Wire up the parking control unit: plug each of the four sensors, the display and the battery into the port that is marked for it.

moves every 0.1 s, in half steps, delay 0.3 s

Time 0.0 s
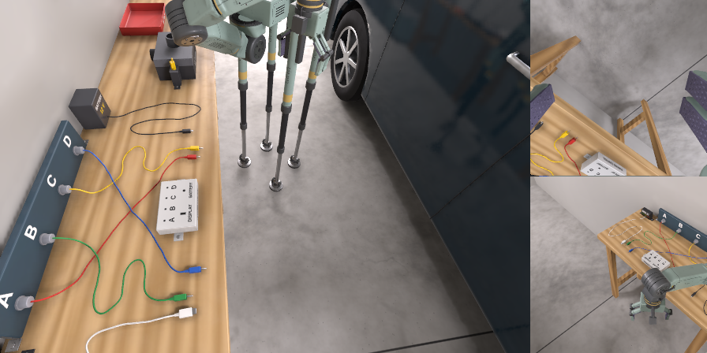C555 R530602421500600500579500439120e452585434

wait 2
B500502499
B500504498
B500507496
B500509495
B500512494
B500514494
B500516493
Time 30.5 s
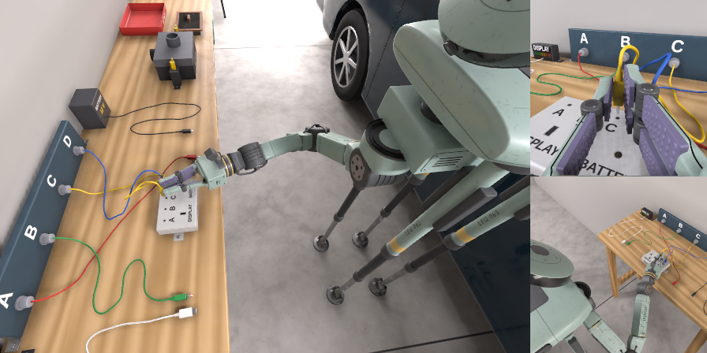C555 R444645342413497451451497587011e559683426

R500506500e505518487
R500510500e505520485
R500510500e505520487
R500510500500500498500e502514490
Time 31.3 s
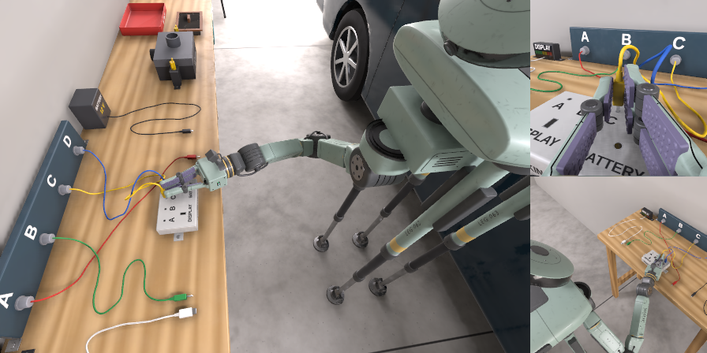C555 R444647342413497450450497587011e561689422

R498506500500500498500
hold
hold
R498504500
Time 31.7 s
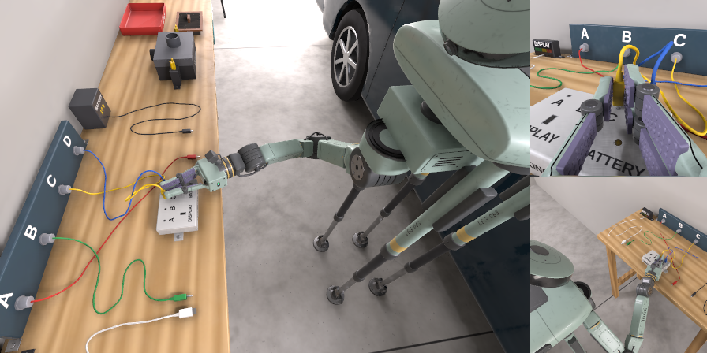C555 R444648342413497450450497587011e561690422

R498502500500500500510
R498502500500500500507
hold
hold
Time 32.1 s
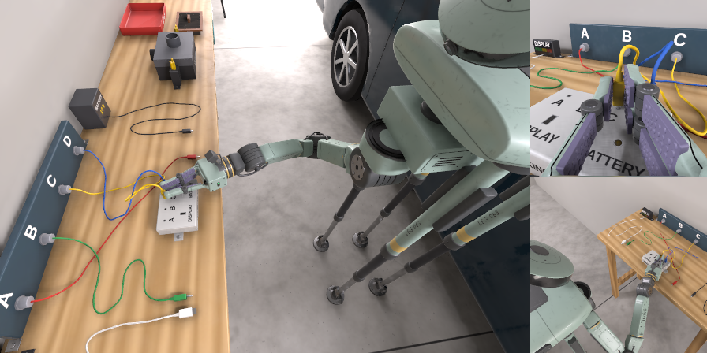C555 R444648342413498450450498587012e561689422

hold
R500500500503500497500
R500498500504500493500
R500498500504500491500
R500498500504500491500
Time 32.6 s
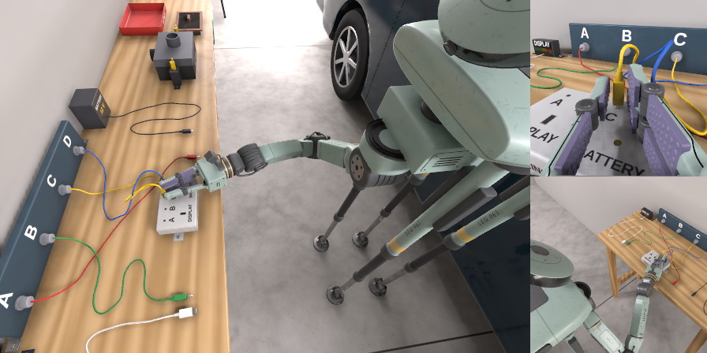C555 R443648342413498450450498587018e561689422

R500498500502500492500
R500498500504500493500
R500498500504500491500
R498498500504500491500
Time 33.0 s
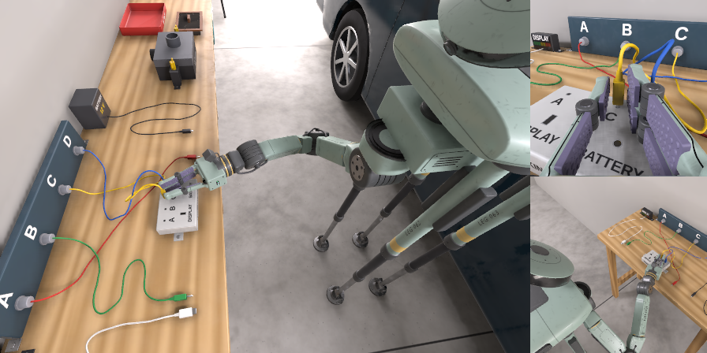C555 R443648342413505450450498587018e558685425

R498498500502500492500
R500498500502500492500
R500498500504500491500
R500498500504500493500
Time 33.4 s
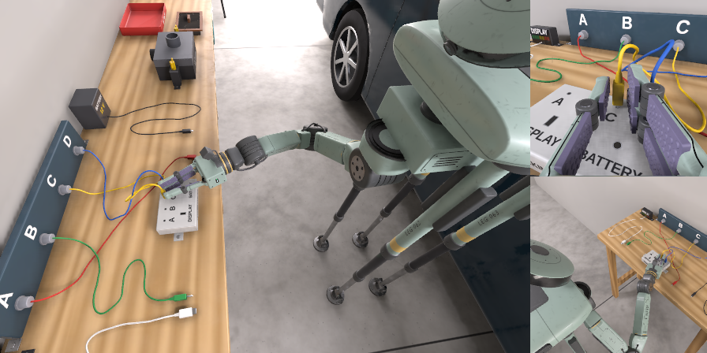C555 R443647342414511450450499587018e556681427

hold
R500500500500500498500
hold
hold
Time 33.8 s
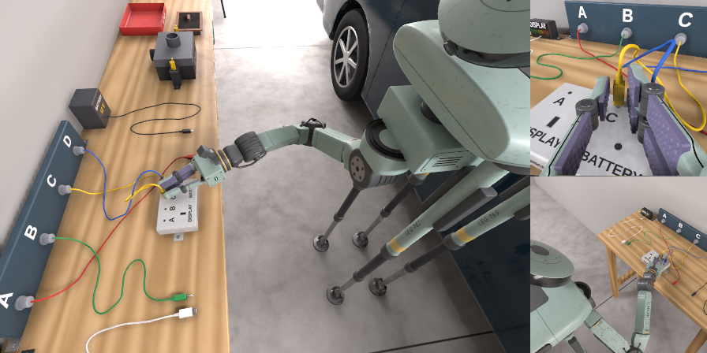C555 R443647342415517451450500587018e554677428

R500498500
R500498500500502500482
hold
hold
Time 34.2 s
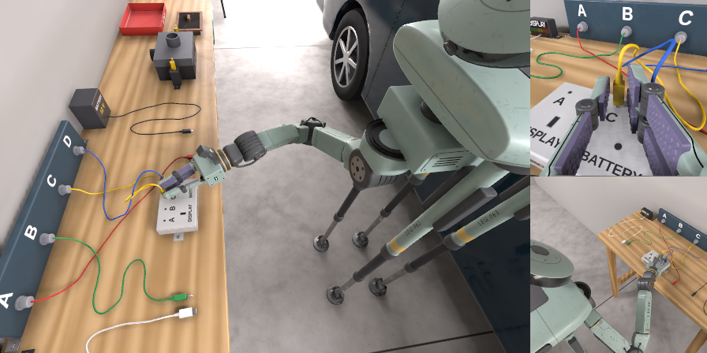C555 R443647342415517451450500587018e554677428

hold
hold
hold
hold
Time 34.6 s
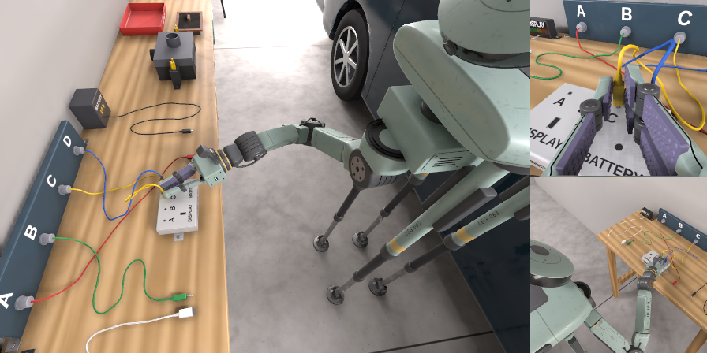C555 R443647342414517451451500587011e553677428

hold
hold
hold
R500504500502500498500
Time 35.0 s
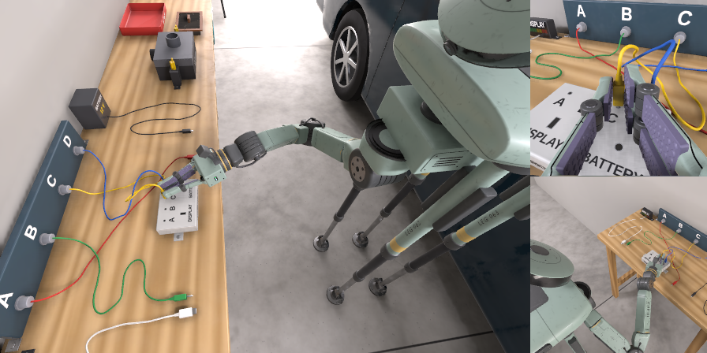C555 R443647342414517451451500587011e553677428

R500508500
R500512500503500497500
R500516500
R498520500503500495500
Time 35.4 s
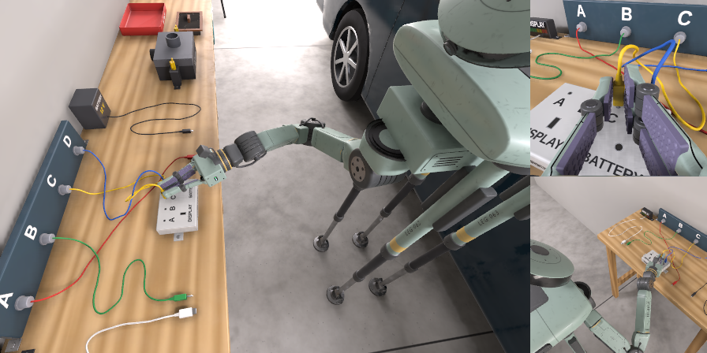C555 R443647342414517451451500587011e553677428

R498522500504500493500
R498522500
R498524500502500492500
hold
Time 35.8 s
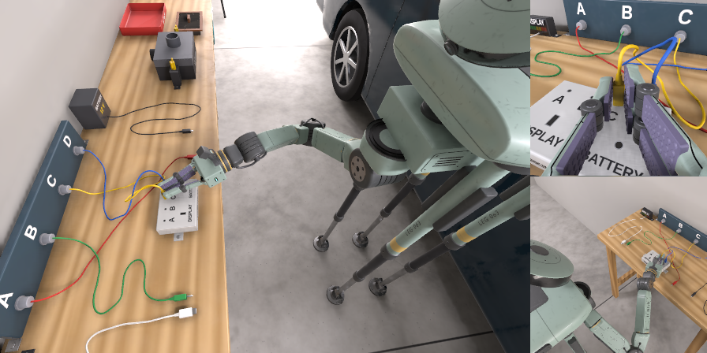C555 R443648342414518452451499587011e553677428

hold
R498516500501500494500
R498508500501500496500e499492506
R500502500498500498500e499492504
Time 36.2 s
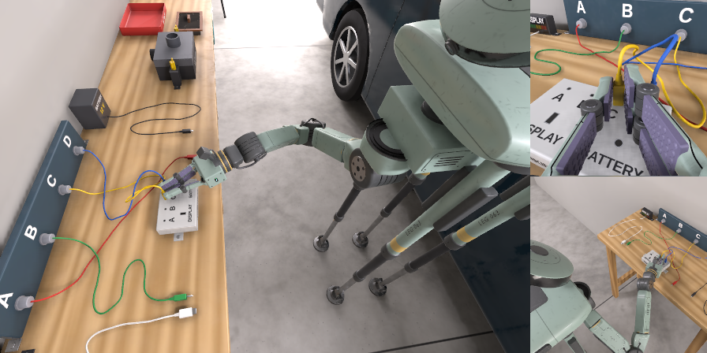C555 R443648342414518451450499587011e554677428

R500498500498500500500
hold
R500496500
hold
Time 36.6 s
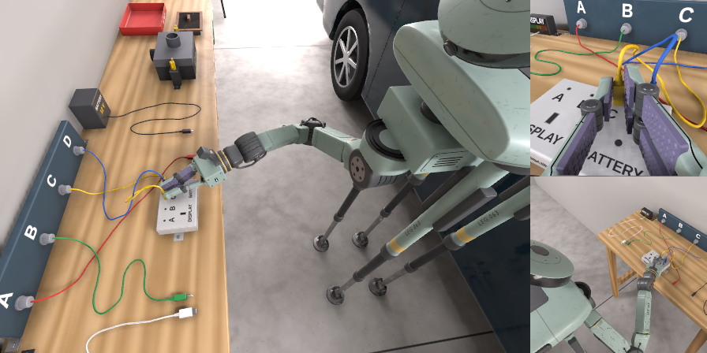C555 R443648342415518451450500587011e554677428

hold
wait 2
R500494500
hold
hold
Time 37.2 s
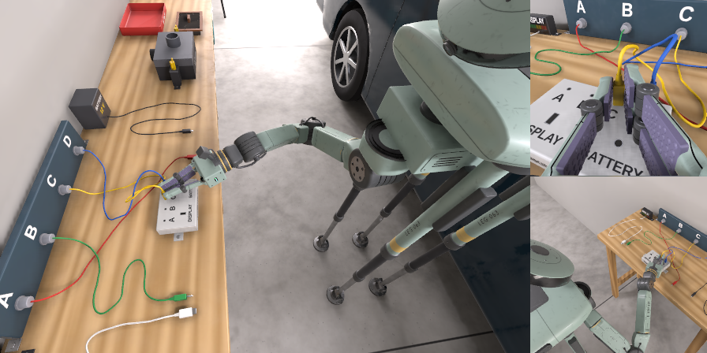C555 R443648342415518451450500587011e554676429

R502494500499500504510
R502494500499500504507
hold
hold
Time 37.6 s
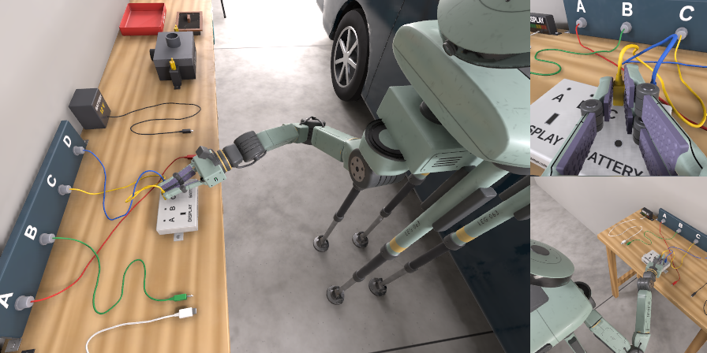C555 R443648342415518451450500587012e554676429

hold
hold
hold
hold
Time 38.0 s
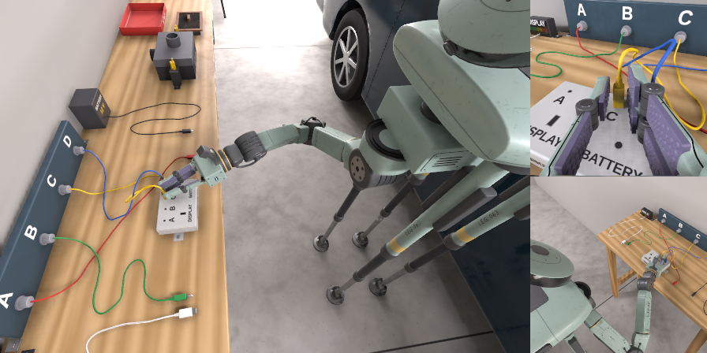C555 R443647342414517451450500587018e554677429

hold
R498504500
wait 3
R521492509503502488500
R540482515507504477500
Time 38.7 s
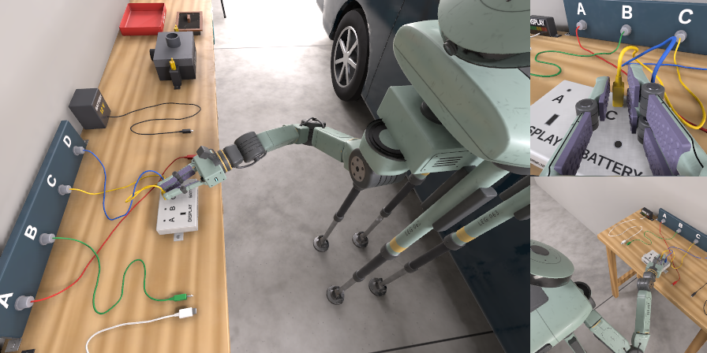C555 R443648342414517451450500587018e554677428

R551468499512508464500
R552464468517508452500e421358524
R546462430520510447500e378324498
R534462409519510449500
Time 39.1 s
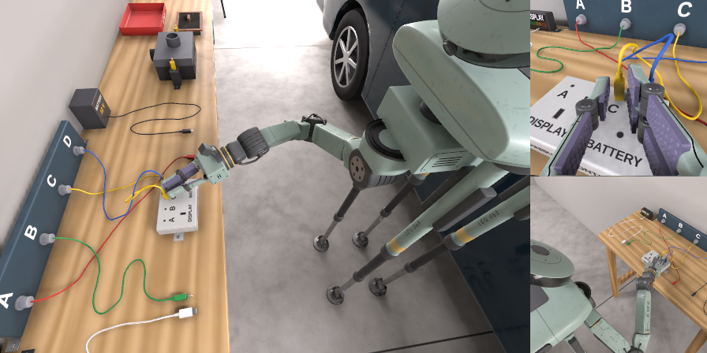C555 R448646344416527454452502588018e552667433

R528464393518510449500
R524468393518510449500
R517480393518510447500
R510492392520510445500
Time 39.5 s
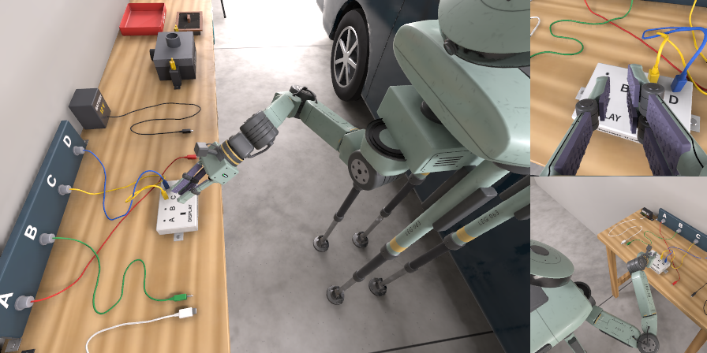C555 R457638329429561465460507591018e526633426

R498512397520512445500
R491522400518512447500
R489530403518510447500
R488532405518510445500
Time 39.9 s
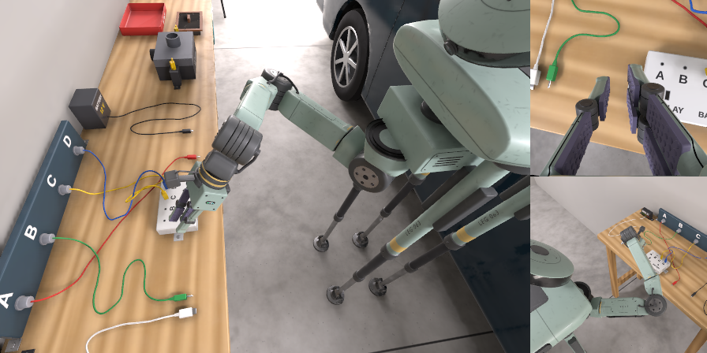C555 R460635307456587479470508595018e505611399

R487532409518510447500e467488343
R489532420517510452500e483492355
R493530447512508464500e495494394
R497528475508506475500e499500438
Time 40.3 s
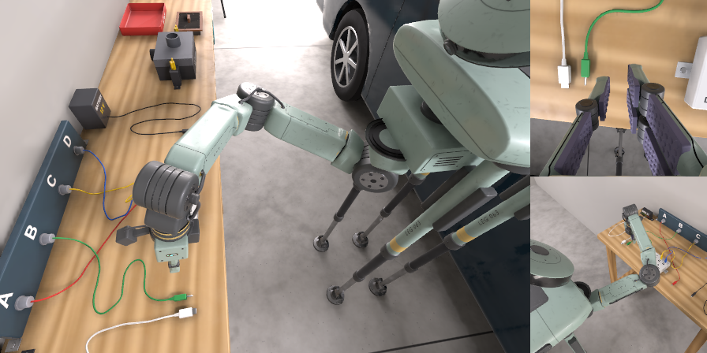C555 R458641288493600494480504598018e494607367

R497518495505504487500e502498474
R498508500
hold
hold
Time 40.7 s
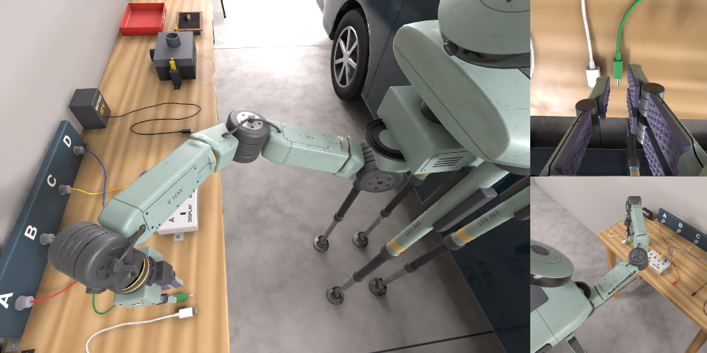C555 R457647278517598502485500599018e494607350

R496524499
R494548499
R492556498
R494544499498500502500
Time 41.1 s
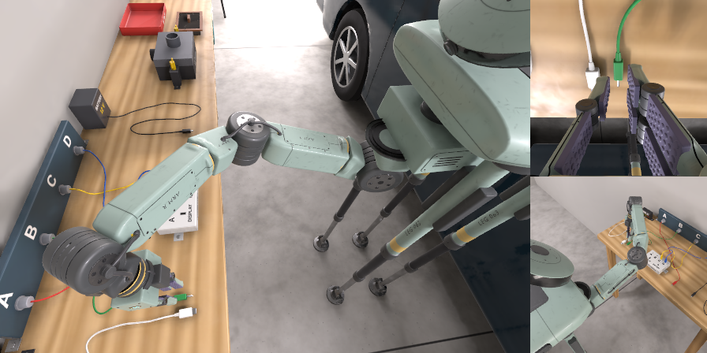C555 R457647278518598503486500599018e494607350

R498526500
hold
hold
R500500500500500500482
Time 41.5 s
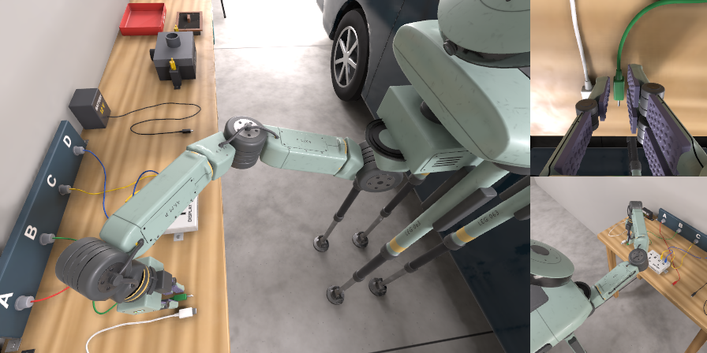C555 R455657278517598502486500599018e492612352

hold
hold
hold
hold
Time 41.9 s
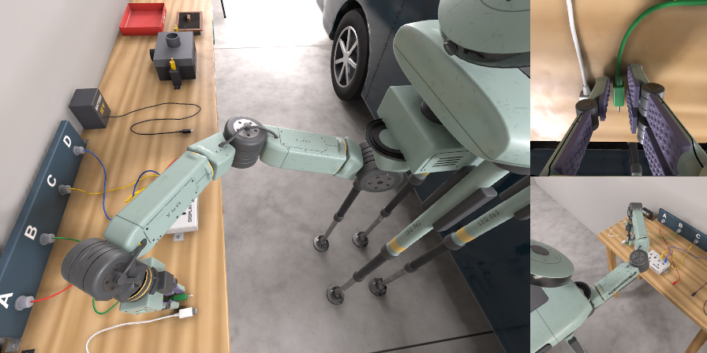C555 R455658278517599502486500599014e492612352

hold
hold
hold
hold
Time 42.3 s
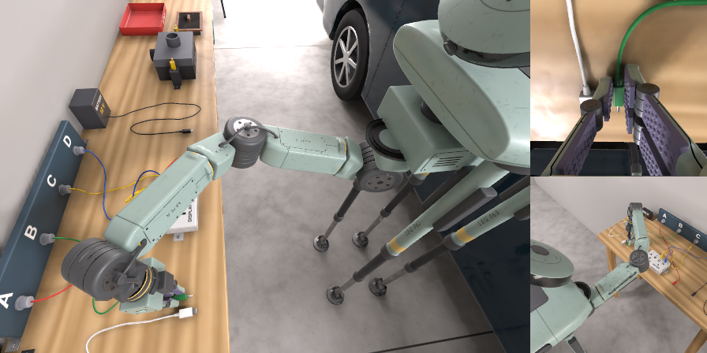C555 R455658278517598502486501599011e492612352

hold
R499484506497498512500
R495468513493494523500
R492448525488492536500
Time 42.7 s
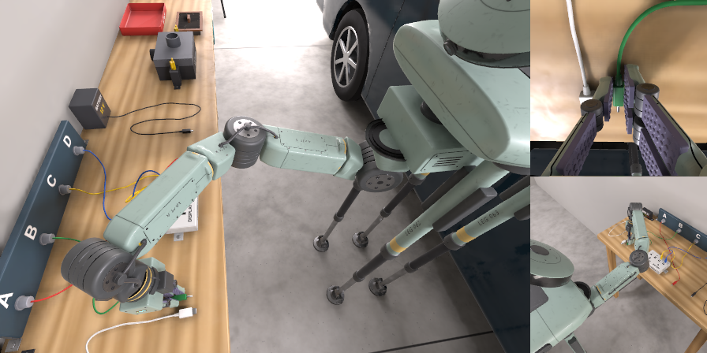C555 R455658278517598502486501599011e492612352

R491438533484492546500
R489440543481490551500
R486452552480490553500
R483468566480488555500
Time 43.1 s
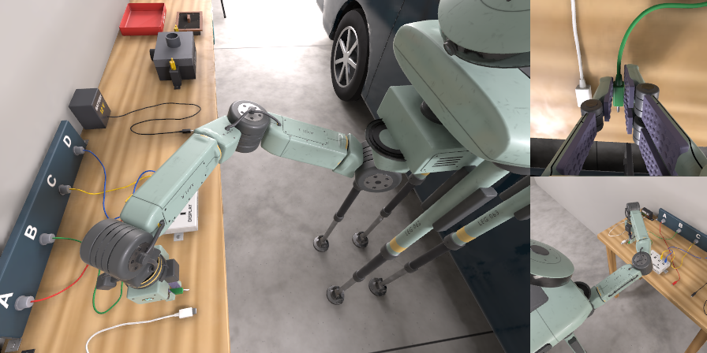C555 R454649282493600495481504598011e495604366

R486480573482490553500
R485488577482490553500e559526632
R485488577482488553500
R485488579482488553500
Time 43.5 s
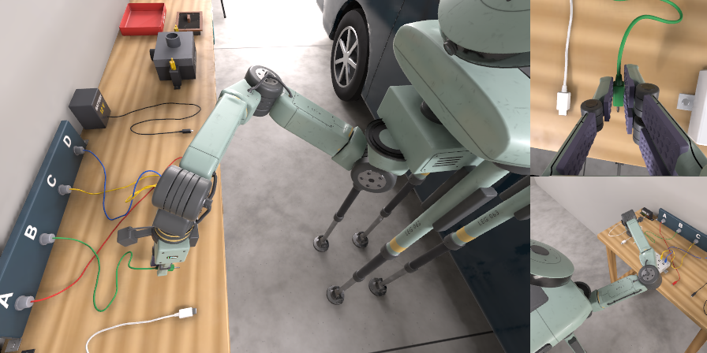C555 R451641295457588480471508595011e505601392

R487488579480488553500
R487490579480490553500
R484492580482490553500
R485500587482490551500
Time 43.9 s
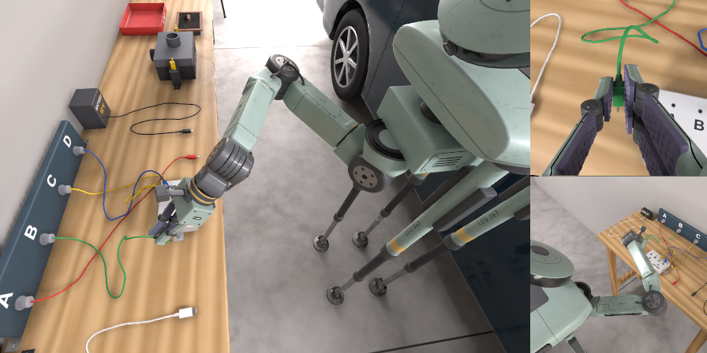C555 R448638311430563465461507592011e519612417

R485510587483490548500e605644564
R490522565487494538500e586626537
R493528539490496526500
R497520514495498513500
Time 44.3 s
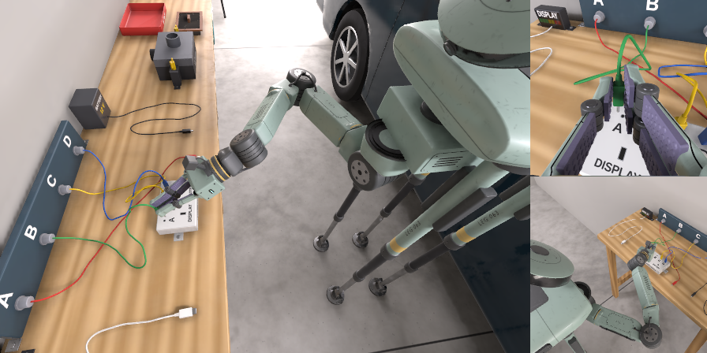C555 R445638328416530454452503588011e539637434

hold
hold
hold
R500504500
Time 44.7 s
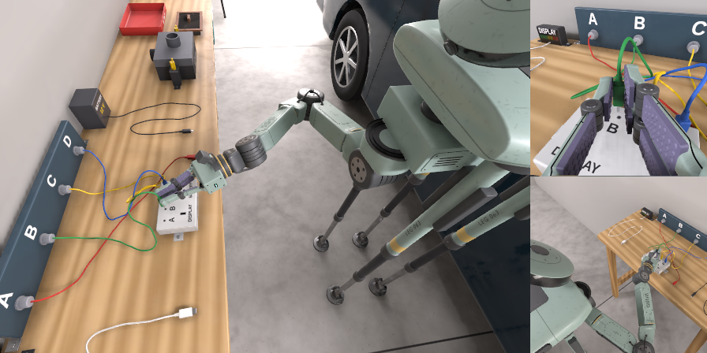C555 R444642333414517451450500587011e547651436

R500510500
R500514500
R500514500
R500514502
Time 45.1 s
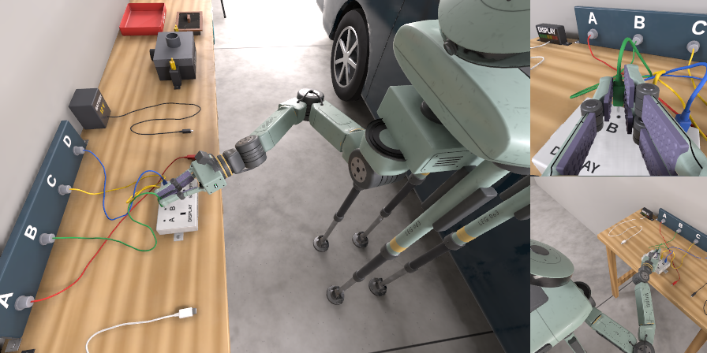C555 R444643333414517451450500587011e547651436

R500512502e503526495
R498510500e499522494
Re498510498
R500502500502500500500
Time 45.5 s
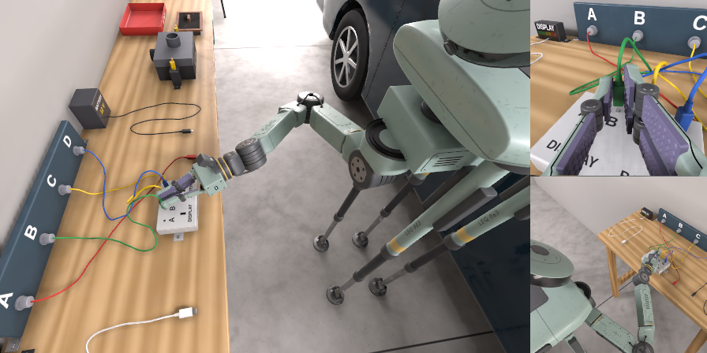C555 R444646333414517451450500587011e548655435

hold
hold
R498506500
R498510500500500498500
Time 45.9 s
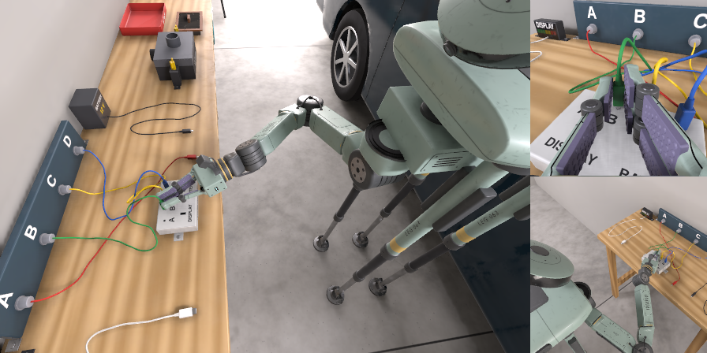C555 R444646333414517451450499587011e548656435

R498514500501500496500
R498516500
R498520500503500495500
R498520500
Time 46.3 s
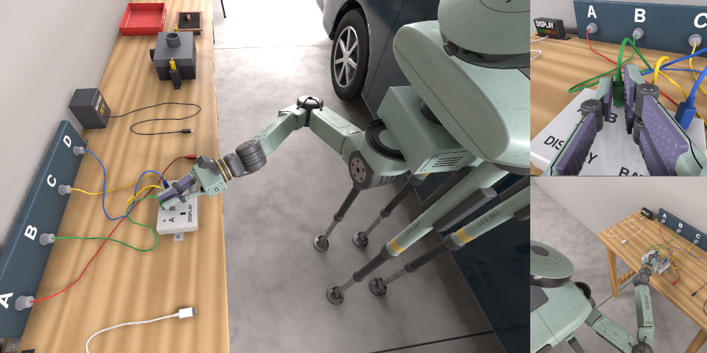C555 R444647333414517451450500587011e548657435

R496520499504500493500
R496524499
hold
hold
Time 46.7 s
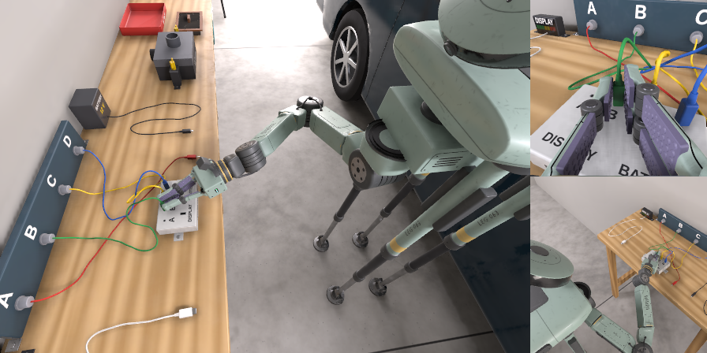C555 R444648333415518451450499587011e548657435

R498518500501502494500
R498510500499502496500
R498504500498500498500
R498498500498500500500
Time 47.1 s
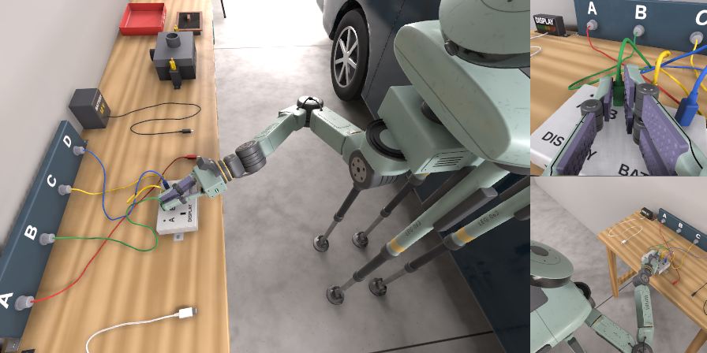C555 R444648333414517451450499587011e548658435

hold
hold
R500498500500500500510
R500498500500500500507
